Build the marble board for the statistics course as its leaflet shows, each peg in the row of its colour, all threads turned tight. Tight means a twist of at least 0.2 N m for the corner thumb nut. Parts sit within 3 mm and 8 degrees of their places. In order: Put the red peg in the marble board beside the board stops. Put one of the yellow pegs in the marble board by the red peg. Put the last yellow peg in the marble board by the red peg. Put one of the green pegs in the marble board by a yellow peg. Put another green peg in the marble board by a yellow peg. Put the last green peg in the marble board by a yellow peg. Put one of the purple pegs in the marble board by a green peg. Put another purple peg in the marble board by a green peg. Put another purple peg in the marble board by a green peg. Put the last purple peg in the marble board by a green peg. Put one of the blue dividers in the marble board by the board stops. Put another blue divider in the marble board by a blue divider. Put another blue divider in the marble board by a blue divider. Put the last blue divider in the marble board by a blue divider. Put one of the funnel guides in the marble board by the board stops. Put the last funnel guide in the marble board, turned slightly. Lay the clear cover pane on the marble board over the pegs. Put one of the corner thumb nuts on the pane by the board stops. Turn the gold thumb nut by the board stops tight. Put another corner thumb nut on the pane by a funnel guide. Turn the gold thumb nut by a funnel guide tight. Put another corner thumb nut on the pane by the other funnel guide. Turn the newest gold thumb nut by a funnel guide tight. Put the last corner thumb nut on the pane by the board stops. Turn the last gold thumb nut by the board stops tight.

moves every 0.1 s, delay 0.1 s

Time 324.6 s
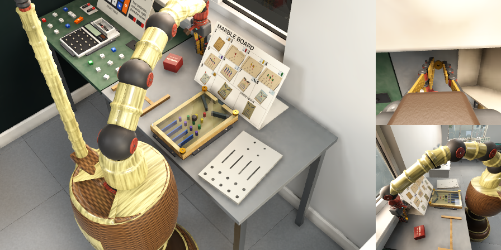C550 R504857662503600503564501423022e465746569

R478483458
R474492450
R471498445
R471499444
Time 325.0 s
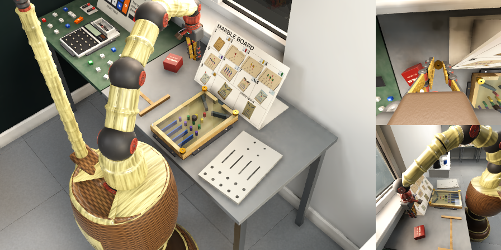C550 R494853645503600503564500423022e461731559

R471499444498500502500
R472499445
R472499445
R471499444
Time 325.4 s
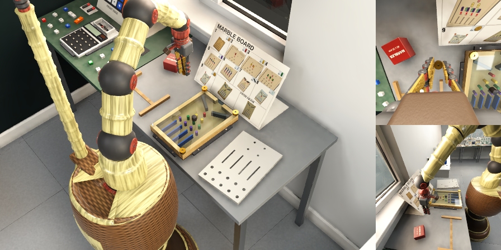C550 R480853618502600503564501423022e452713542

R471498444
R471498445
R472499445498500501500
R472499445
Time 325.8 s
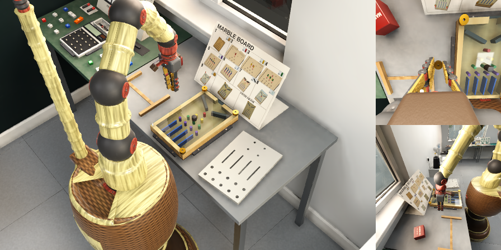C550 R469853596502600502564500423022e447706530

R471499445
R471499445499500501500
R472499446
R473498449
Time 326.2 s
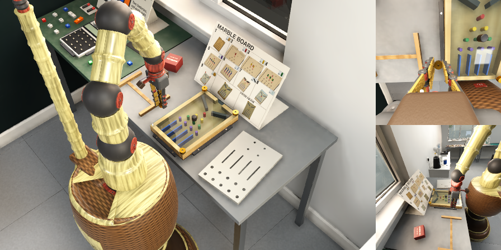C550 R457853573502600502564500423022e441699516

R478499458
R485501470499500501500
R492504484
R497507494499500501500
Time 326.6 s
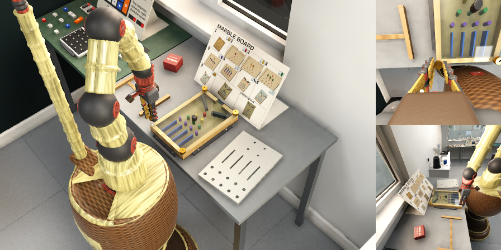C550 R448854556501600501564500423022e436695504

R500507499
R500505499
R500502498
R500500498
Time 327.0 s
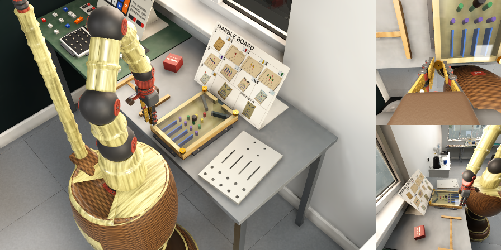C550 R448857556500600500564500423022e436696506

R500500499
hold
hold
hold
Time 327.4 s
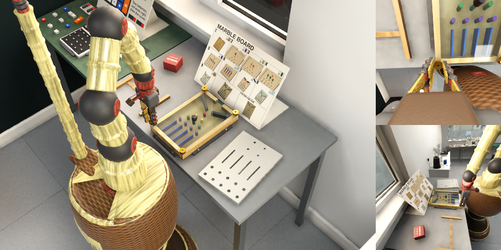C550 R448858556500600500564500423022e437697507

hold
R500498499
R501498500
R501500500
R500503499
R500504498
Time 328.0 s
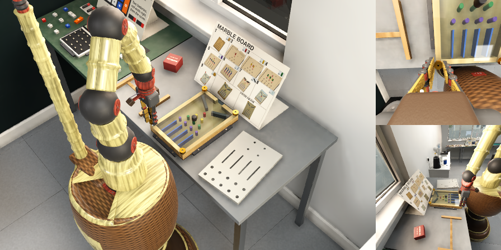C550 R448859556500600500564500423022e437697508

R500504498
R500504498
hold
hold
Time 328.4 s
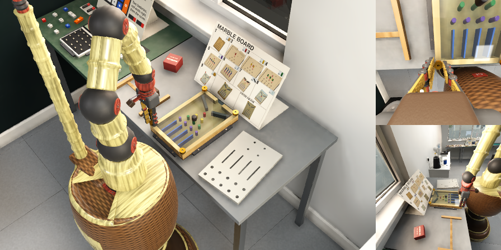C550 R448860556500600500564500423022e437698509

R500499499
hold
hold
hold
R500498499
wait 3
R500500499500500500510
R500502499
R500502499500499500500
hold
